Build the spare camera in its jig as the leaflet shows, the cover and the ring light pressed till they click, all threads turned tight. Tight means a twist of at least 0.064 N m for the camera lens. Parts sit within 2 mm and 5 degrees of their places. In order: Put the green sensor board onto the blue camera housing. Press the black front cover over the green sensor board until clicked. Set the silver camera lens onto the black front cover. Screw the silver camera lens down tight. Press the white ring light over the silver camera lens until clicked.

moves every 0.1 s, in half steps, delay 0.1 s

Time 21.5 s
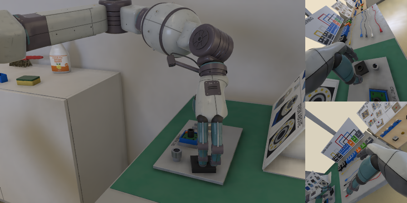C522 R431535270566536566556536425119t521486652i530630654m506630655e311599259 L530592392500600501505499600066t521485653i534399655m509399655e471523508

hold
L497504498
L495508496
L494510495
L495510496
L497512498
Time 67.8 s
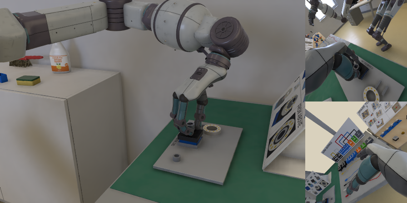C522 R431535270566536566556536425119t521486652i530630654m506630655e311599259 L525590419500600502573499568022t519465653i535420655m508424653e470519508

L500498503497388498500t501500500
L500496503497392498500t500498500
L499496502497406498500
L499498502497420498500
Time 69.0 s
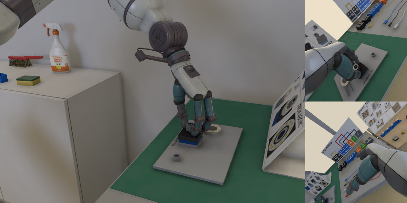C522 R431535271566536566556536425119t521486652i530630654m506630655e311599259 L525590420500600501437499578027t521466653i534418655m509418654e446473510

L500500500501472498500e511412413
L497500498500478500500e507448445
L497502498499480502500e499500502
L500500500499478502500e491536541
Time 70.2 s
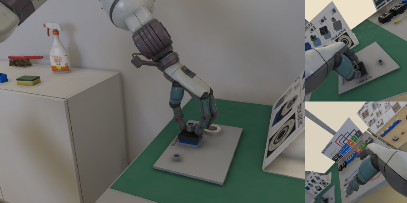C522 R431535270566536566556536425119t521486652i530630654m506630655e311599259 L525590420500600500406500534027t521466653i534418655m509418654e447473509

L500502497502400501500
L501502498503394500500
L498504499503392500500
L499502502503392500500
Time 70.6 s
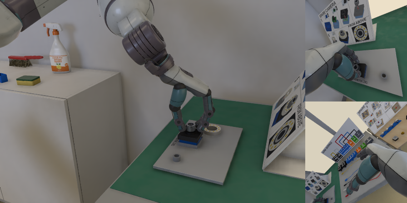C522 R431535270566536566556536425119t521486652i530630654m506630655e311599259 L526589420500600499403500476027t521466653i534418655m509418654e456483508

L497502500503406502500e582586461
L497502500503428502500
L497502500503458502500
L497502500503482502500
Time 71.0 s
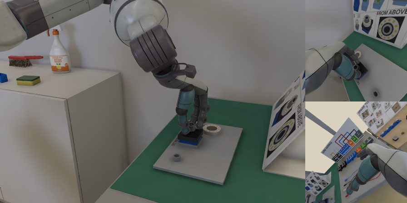C522 R431535270566536566556536425119t521486652i530630654m506630655e311599259 L526589420501600499436500423027t521466653i534418655m509418654e471498501

hold
hold
hold
Lt500497500i500503500m500503500
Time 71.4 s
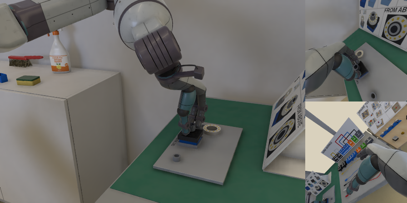C522 R431535270566536566556536425119t521486652i530630654m506630655e311599259 L525590420500600501442500418027t521466653i534418655m509418654e473502500

Lt500495500i500505500m500505500
Li500505500
Lt500495500i500505500m500505500
Lt500501500i500506500m500505500
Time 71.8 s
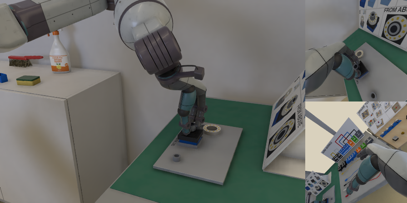C522 R431535270566536566556536425119t521486652i530630654m506630655e311599259 L525590420500600501442501418020t521463653i534422655m509422654e473502500

Li500501500m500505500
Lm500505500
Lt501493498i499503499m500500499
Lt501488497i499506498m500501498
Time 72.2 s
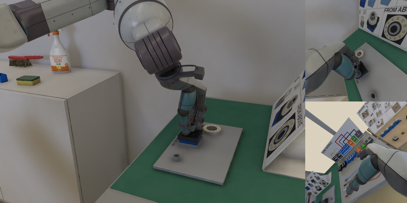C522 R431535270566536566556536425119t521486652i530630654m506630655e311599259 L525590420500600501442501418018t521464654i534424655m509427655e473502500

L501500498t501489498
L501502498500506500500m500503498
L501504498500522500500
L501504498500548500500t501490498m499504499
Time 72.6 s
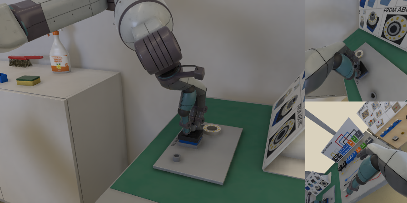C522 R431535270566536566556536425119t521486652i530630654m506630655e311599259 L525590420500600501441501419016t521461653i534425655m509425654e473502500

L503504500500582500500
L503502500498606499500
L500502500498614499500t501489497i499506498m500505498
L500502500497612500500t501487497i499507498
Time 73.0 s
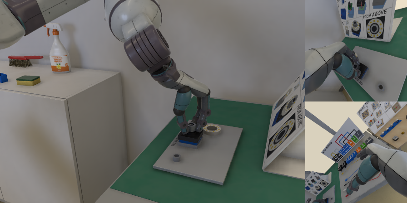C522 R431535270566536566556536425119t521486652i530630654m506630655e311599259 L525590420500600502410500456015t521461653i534426655m508426654e463487504

L500502500497606500500
L500502500497598500500
L501502498496572499500t501488497
L501502496496544499500
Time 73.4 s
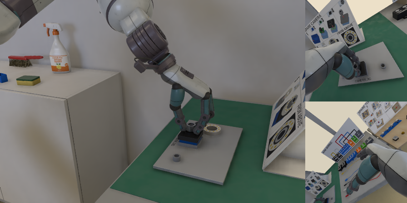C522 R431535271566536566556536425119t521486652i530630654m506630655e311599259 L525590420500600503404499527014t522460653i534424655m508427654e448472507

L501502496497526500500
L499504494497522500500
L499504494499522502500t496489497m501500500
L499504494499522502500e505478476
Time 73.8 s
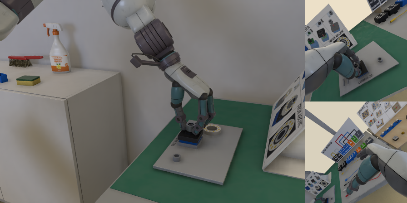C522 R431535271566536566556536425119t521486652i530630654m506630655e311599259 L526590420500600502413500550013t525460653i535424655m508430653e446466504

L499504494499522502500
L496506495499522502500e507476470
L496506495499522502500e512470461
L500504497498520499500t498490497i498510497m501502499e508490486
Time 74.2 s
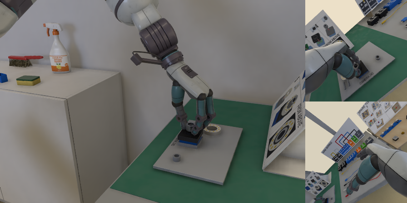C522 R431535270566536566556536425119t521486652i530630654m506630655e311599259 L525590420500600502422499562013t522460653i535424655m508428654e447460497

L501504498498518499500
L501504498499522502500e490590590
L500504497499528502500
L498504496499532502500e493606582
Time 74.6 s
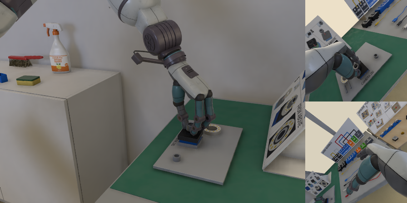C522 R431535270566536566556536425119t521486652i530630654m506630655e311599259 L526590420501600501431500572014t522460653i535424655m508428654e447464502

L498502493500532503500e500588560
L496502495500532503500e504574541
L496502495500532503500m501499500e507562530
L495504496500532503500e510552520
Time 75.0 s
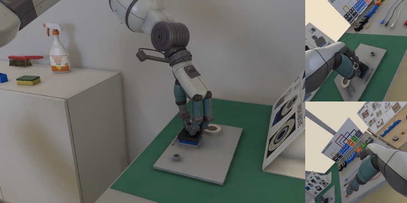C522 R431535270566536566556536425119t521486652i530630654m506630655e311599259 L526590420501600501447500585013t522460653i535424655m508430653e446481515

L496504495500536503500e512550517
L496504495500552503500
L495504494500568503500
L494506495499582504500t494491497m501496502
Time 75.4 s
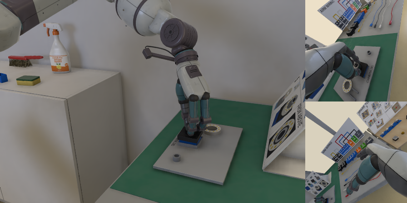C522 R431535270566536566556536425119t521486652i530630654m506630655e311599259 L526590420502600501476499597012t524459653i535422656m508432652e450497520

L492506494499596504500
L491506496502610504500
L492508497502620504500
L491508498504622505500t501492498m501493503
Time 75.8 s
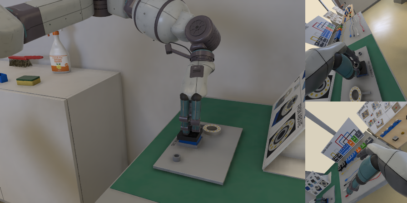C522 R431535270566536566556536425119t521486652i530630654m506630655e311599259 L526590419502600500532499595009t519458652i535422656m508434651e459510517

L493508500505620504500
L494508501506616502500
L493508502505594504500
L495506504506568505500
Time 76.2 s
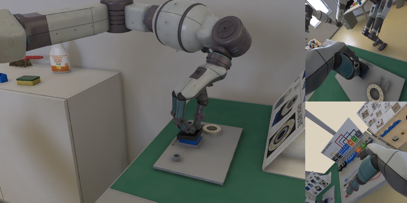C522 R431535270566536566556536425119t521486652i530630654m506630655e311599259 L525590419502600499591499542011t520458653i535422655m508432652e474524504

L496506505506536502500i497512497
Li497514495
L498502506503504502500
Lt506490498i498510497m500503499
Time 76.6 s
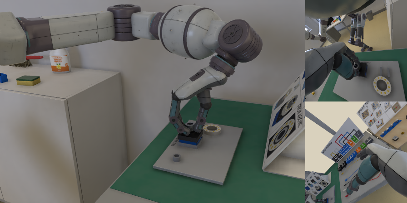C522 R431535270566536566556536425119t521486652i530630654m506630655e311599259 L525590419501600500599499513013t516459653i534425655m509427654e479529499

hold
hold
Lt507488497
Lt504494499i499505499m500501500
